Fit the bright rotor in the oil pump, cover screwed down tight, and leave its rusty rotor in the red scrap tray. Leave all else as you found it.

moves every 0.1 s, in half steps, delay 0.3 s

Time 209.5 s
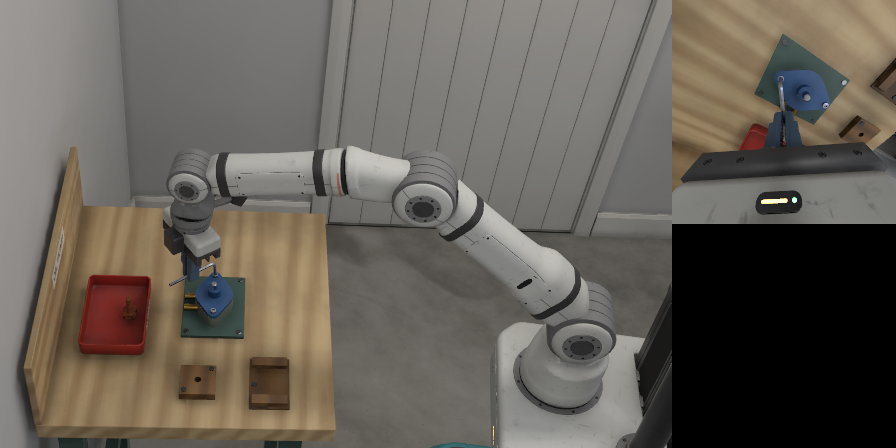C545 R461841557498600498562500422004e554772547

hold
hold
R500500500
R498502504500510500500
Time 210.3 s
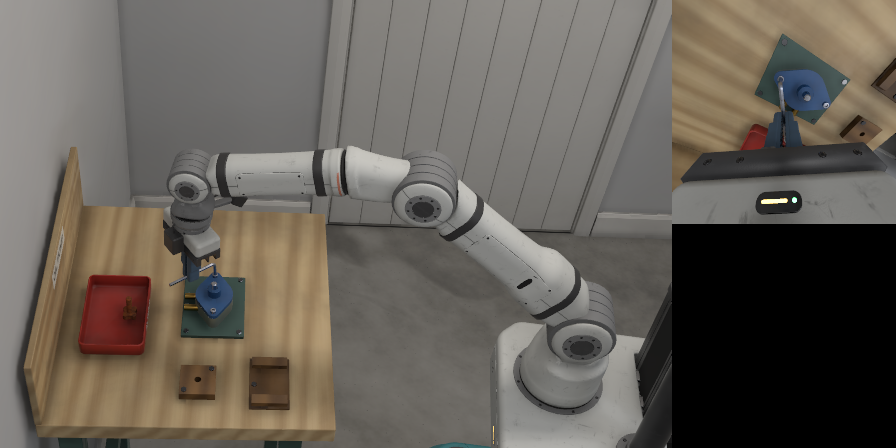C545 R461841557498600498559500420004e554772547

R493506512500522500500
R493506514500524500500
R493506514500524500500
R495504514500524502500
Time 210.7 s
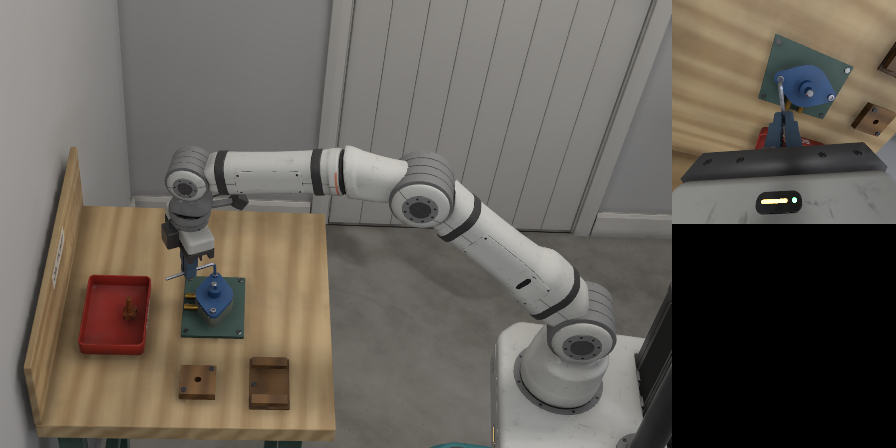C545 R460841559498600499545500411004e553773548

R495504514502526502500
R497504516502526502500
R497506516502526500500
R497506516500526500500
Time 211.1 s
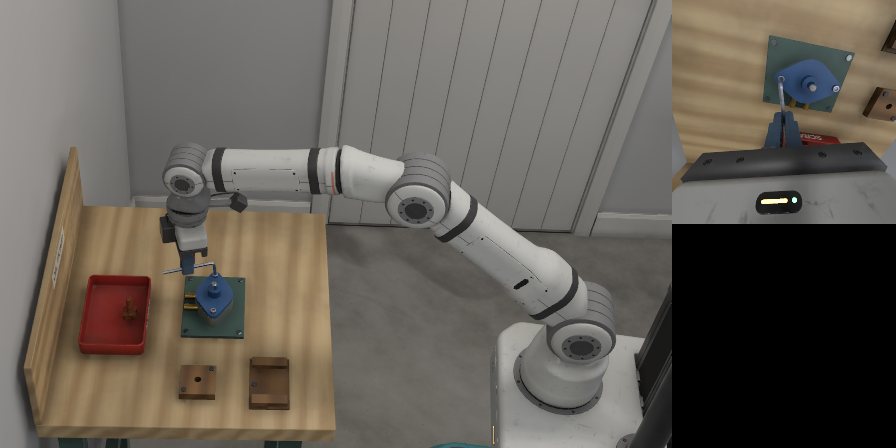C545 R459842561498600498529499404004e552775549

R497506516500526500500
R499504516502526500500
R499504518502526500500
R501504518502528500500
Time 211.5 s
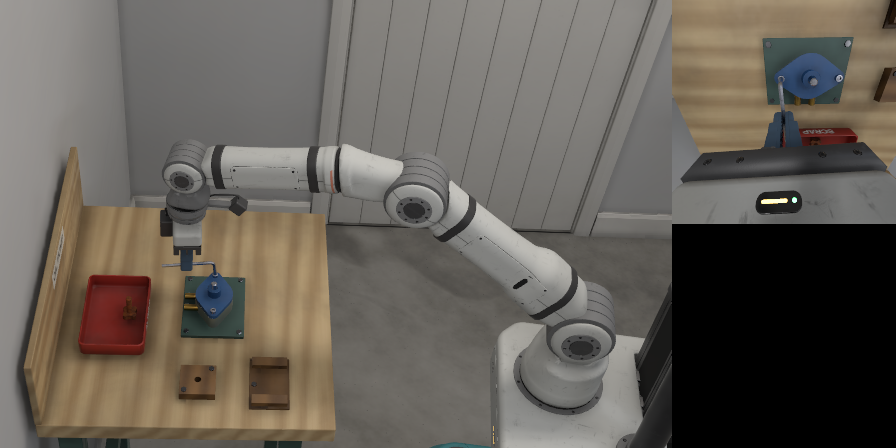C545 R459842564498600499511499401004e551776550

R501504518502528500500
R503504518502526500500
R503504518502526500500
R505504518502528500500
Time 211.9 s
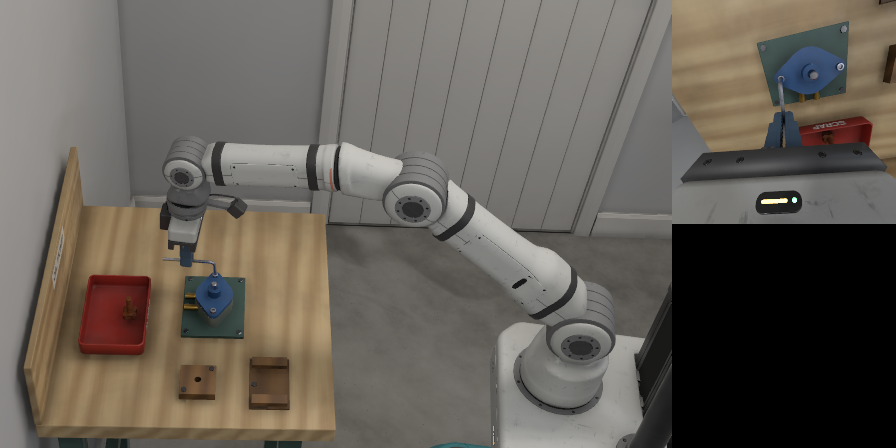C545 R459842566498600499492499400004e551776551

R505506518502528500500
R505506518502528500500
R507506518502528498500
R507506518502526498500
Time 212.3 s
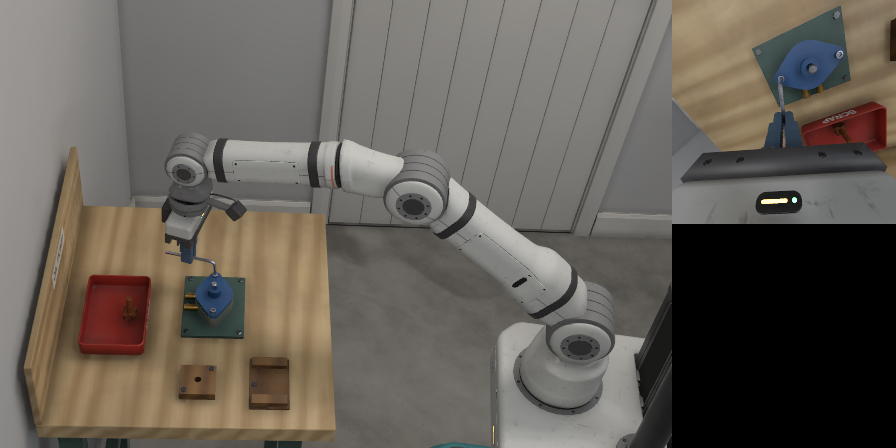C545 R459842568497600499474499403004e552776552

R509506519502526498500
R509506519504528500500
R511506519504528498500
R511506519502528498500
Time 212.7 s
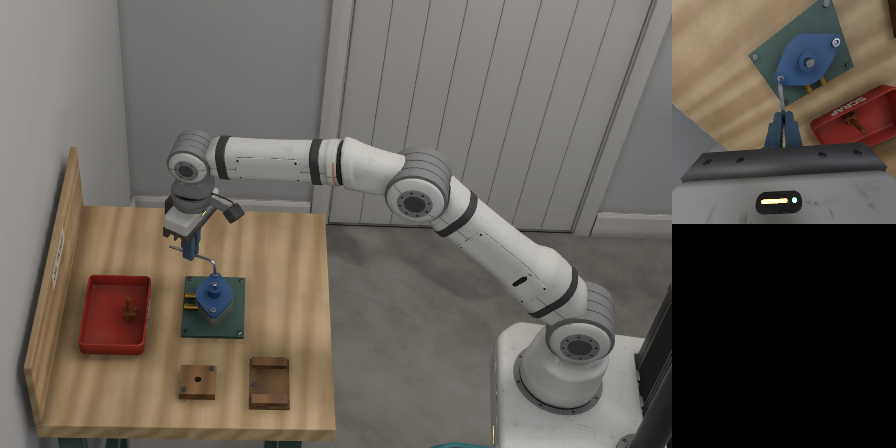C545 R460842570497600500457499410004e552775553

R513506519502528498500
R513506517502528498500
R515506517502528498500
R515506517502528496500
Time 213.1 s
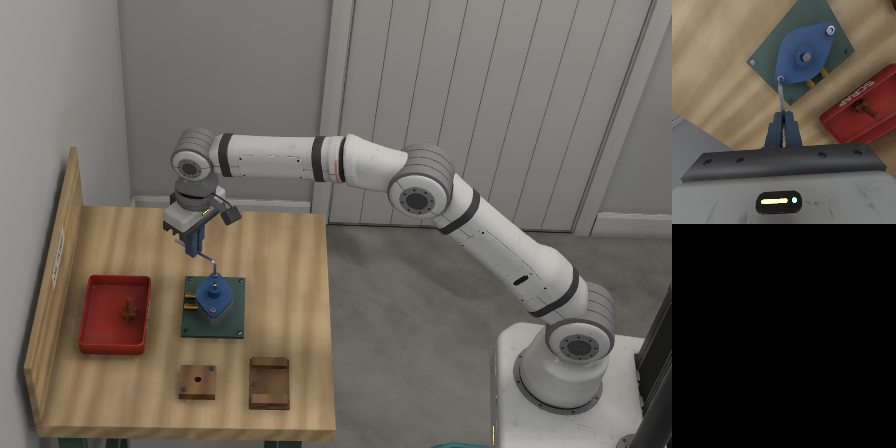C545 R461842573497600500441499419004e553774554

R517506517502528496500
R517506515502528496500
R519506515502528496500
R519506515502528496500
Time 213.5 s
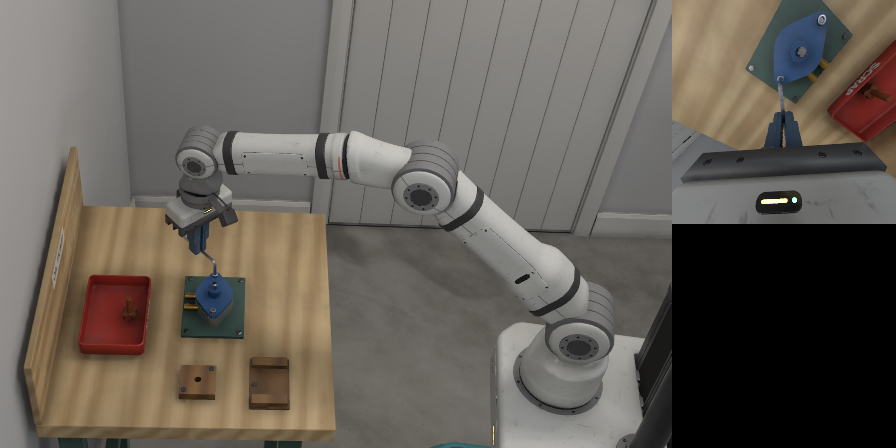C545 R463842574497600501427499432004e555772554

R521506513500530496500
R521506513500530496500
R523506511500528496500
R523506511502528494500
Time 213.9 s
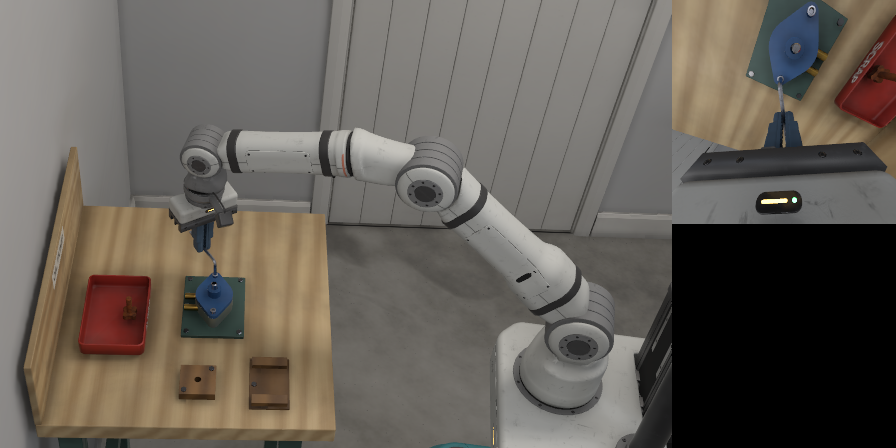C545 R465842576497600502416498446004e556771555

R524506509500528494500
R524506509500528494500
R526506507500528494500
R526506505500528494500
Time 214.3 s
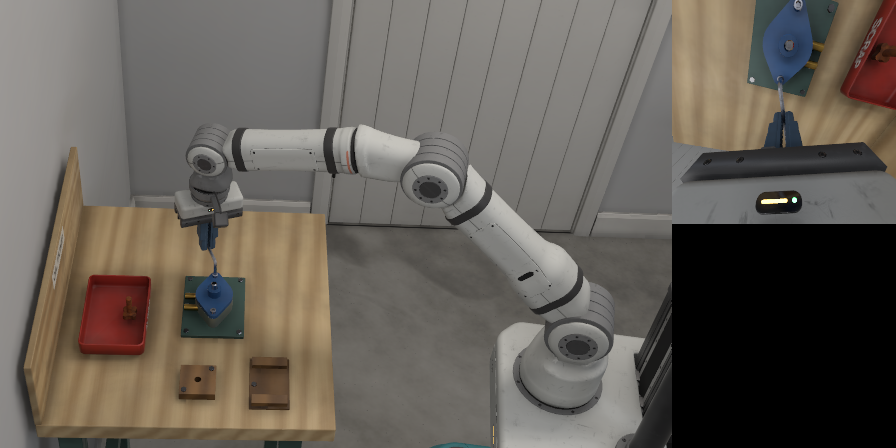C545 R467842577497600502407498463004e558769555

R528506506500528494500
R528506504500530494500
R528508504498530494500
R528508502498528494500
